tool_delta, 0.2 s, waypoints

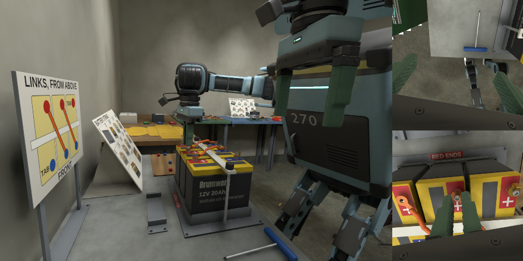R -21 155 601, 0 100 0, -42 0 91, 13. L 169 19 292, 1 100 0, -11 0 99, 110. Base. Camera 352, 1 19 98, 100 -5 0

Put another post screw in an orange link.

R487519481500500500500 L500500500 B500500500
